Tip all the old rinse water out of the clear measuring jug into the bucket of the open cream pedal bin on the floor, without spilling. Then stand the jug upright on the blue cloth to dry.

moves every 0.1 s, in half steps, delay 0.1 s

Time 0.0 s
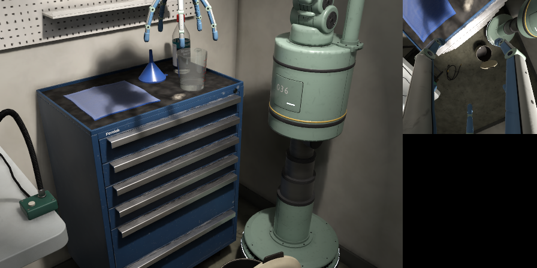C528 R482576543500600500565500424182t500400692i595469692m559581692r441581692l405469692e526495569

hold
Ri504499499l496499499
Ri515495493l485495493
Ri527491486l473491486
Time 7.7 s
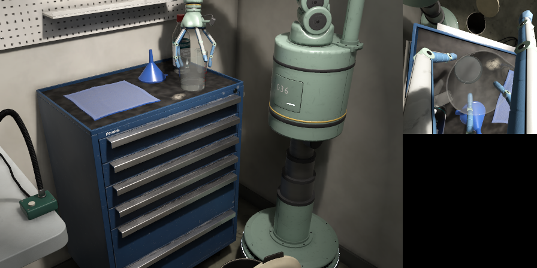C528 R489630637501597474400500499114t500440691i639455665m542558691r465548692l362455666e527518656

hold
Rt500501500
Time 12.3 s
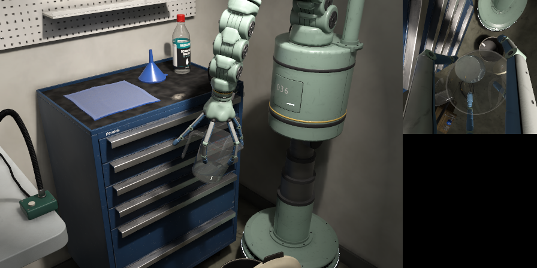C528 R506668532487599511521513403106t500446691i603467689m541556692r468545691l383462683e531542539

R501514488500492506500m480477498r520481496
R500506494500496502500m480477498r520481496
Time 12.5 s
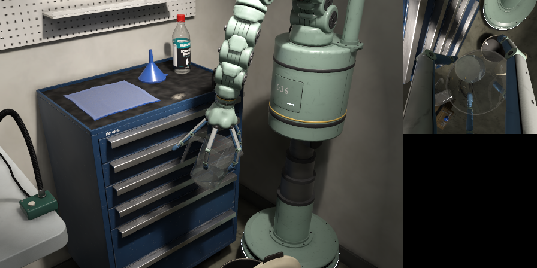C528 R506670529483598510526514404106t500446691i603467689m541556692r468545691l383462683e534545536

R500500498m480477498r520481496
Rm480477498r521481496
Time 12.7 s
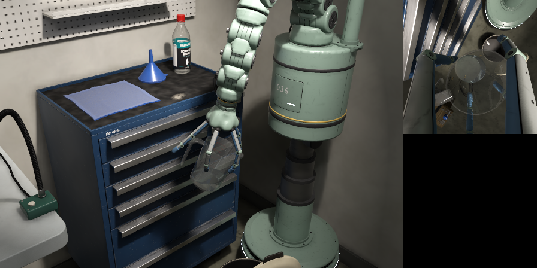C528 R506671528482598510527515405106t500446691i603467689m541556692r468545691l383462683e535546535

Rm480477498r521481496
Rm480477498r521482496
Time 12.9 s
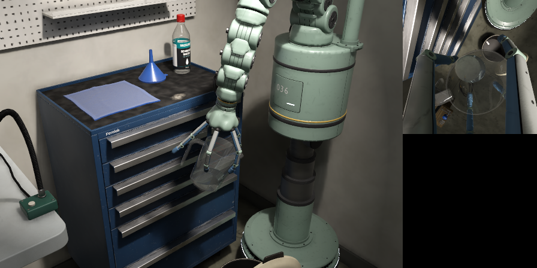C528 R506671528482598510528515405106t500446691i603467689m541556692r468545691l383462683e535546535

R500500500m480477498r521482496
R500506500m479477498r521482496e500506502
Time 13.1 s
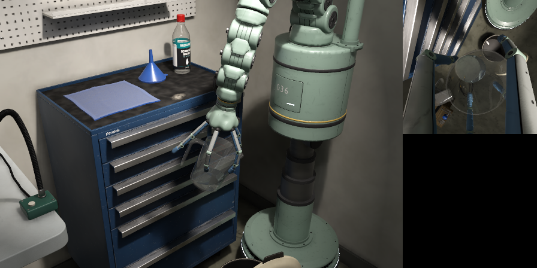C528 R506671528482598510527515405106t500446691i603467689m541556692r468545691l383462683e535546535

R500516500m479477498r521482496e500516502
R500526500m479477498r521482496e502524502
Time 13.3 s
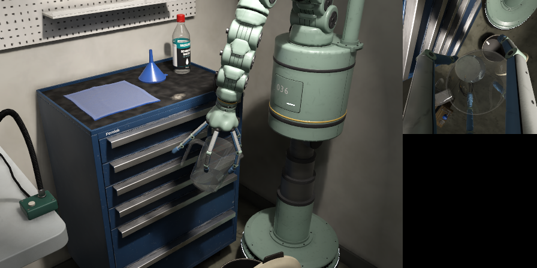C528 R506672528482598510527515405106t500446691i603467689m541556692r468545691l383462683e535547535

R500532500m479477498r521482496e502532500
R500540500m479477498r522482496e500540500
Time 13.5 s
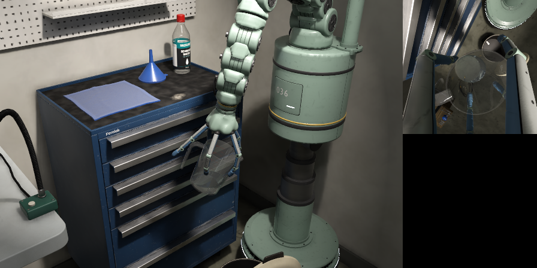C528 R506675528482598510527515405106t500446691i603467689m541556692r468545691l383462683e534550535

R500550500m479477498r522482496e500550500
R500552500m479477498r522482496e500552500
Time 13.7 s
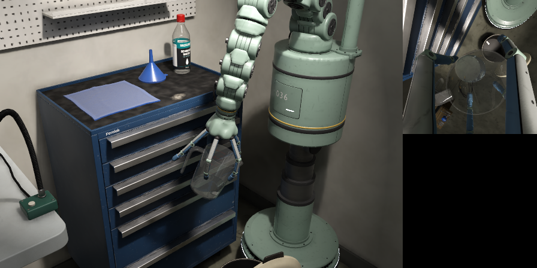C528 R506680528482598510527515405106t500446691i603467689m541556692r468545691l383462683e534554535

R500550502m479477498r522482496e500550500
R502542500m479477498r522482496e500542502
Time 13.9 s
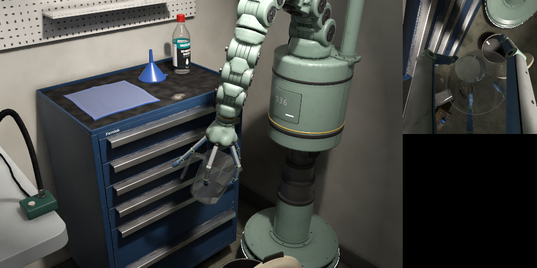C528 R506686528482598510527515405106t500446691i603467689m541556692r468545691l383462683e534560535

R502542500m479477498r522483496e502542500
R500540500m479477498r522483496e502540500
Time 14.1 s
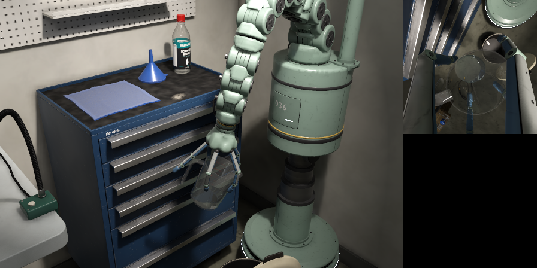C528 R506691529482598510527515405106t500446691i603467689m541556692r468545691l383462683e534565535

R500538500m479477498r522483496e502538500
R500536500m479478498r523483496e500536502
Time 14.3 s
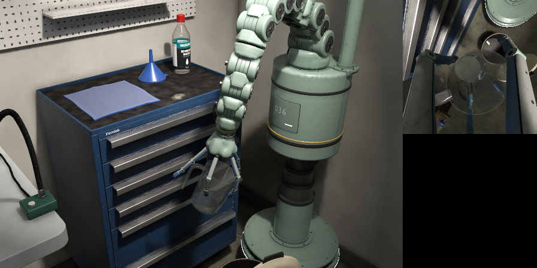C528 R506695529482598510527515405106t500446691i603467689m541556692r468545691l383462683e534570535

R500540500m479478498r523483496e500540502
R500542500m479478498r523483496e502542500
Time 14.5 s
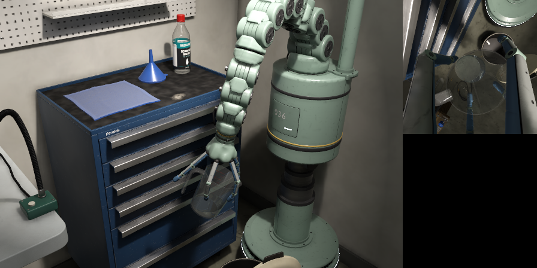C528 R506699528482598510527515405106t500446691i603467689m541556692r468545691l383462683e534574535

R500534500m479478498r523483496
Rm479478498r523483496e502518506
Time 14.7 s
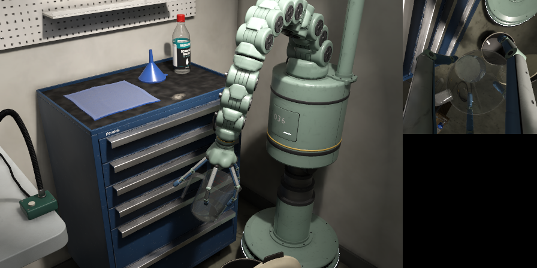C528 R506704528482598510527515405106t500446691i603467689m541556692r468545691l383462683e534579535

Rm479478498r523483496e502506508
Rm479478498r523483496e502502508
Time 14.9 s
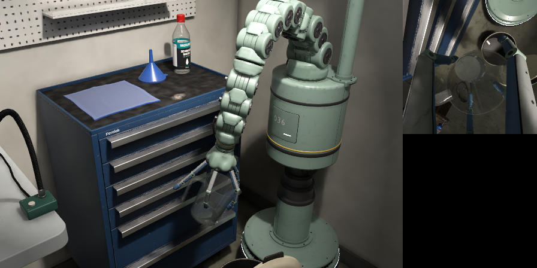C528 R506706528482598510527515405106t500446691i603467689m541556692r468545691l383462683e534580535

Rm478478498r523483496e502502508
Rm478478498r524483496e502502508
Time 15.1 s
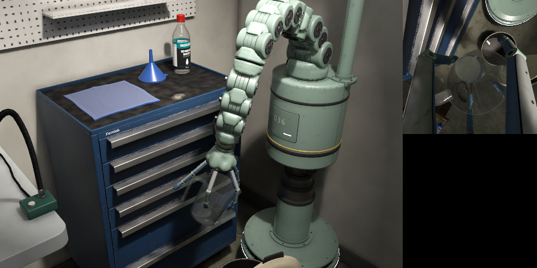C528 R506706528482598510527515405106t500446691i603467689m541556692r468545691l383462683e534580535

Rm478478498r524484496e502502508
Rm478478498r524484496e502502508
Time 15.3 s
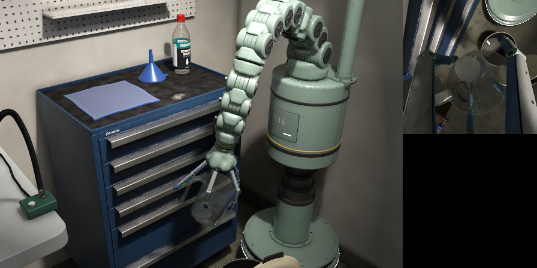C528 R506706528482598510527515405106t500446691i603467689m541556692r468545691l383462683e534580535

Rm478478498r524484496e502502508
Rt500528495m478478498r524484496e502502508
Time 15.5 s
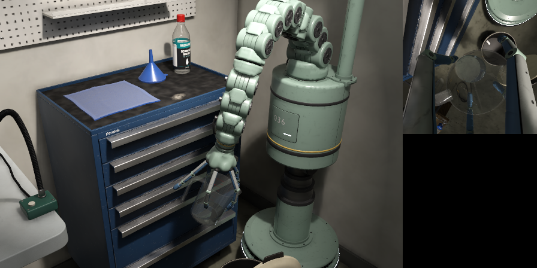C528 R506706528482598510527515405106t500446691i603467689m541556692r468545691l383462683e534580535

Rm478478498r524484496e502502508
Rm478478498r524484496e502502508
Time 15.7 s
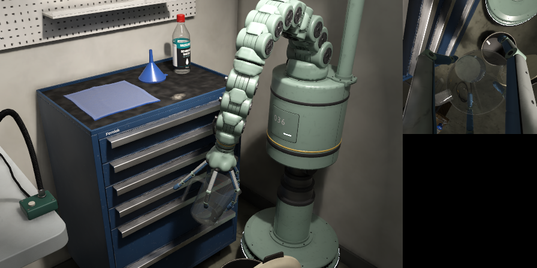C528 R506706528482598510527515405106t500446691i603467689m541556692r468545691l383462683e534580535

Rm478478498r524484496e502502508
Rm477478498r524484496e502502508
Rm477478498r524484496e502502508
Rm477478498r524484496e502502508
Rm477478498r524484496e502502508
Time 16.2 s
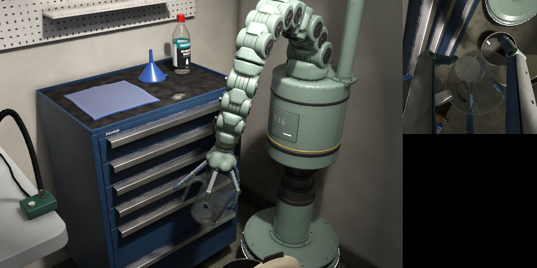C528 R506706528482598510527515405106t500446691i603467689m541556692r468545691l383462683e534580535

Rm477477498r525484496
Rm477477498r525484496
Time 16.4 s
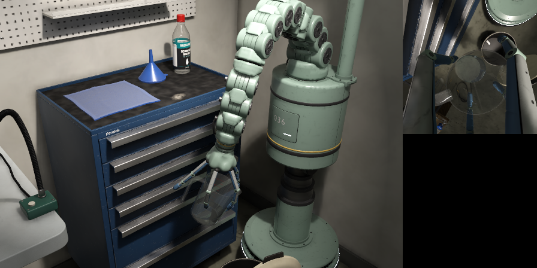C528 R506706528482598510527515405106t500446691i603467689m541556692r468545691l383462683e534580535

Rm477477498r525484496
R500502500m477477498r525484496
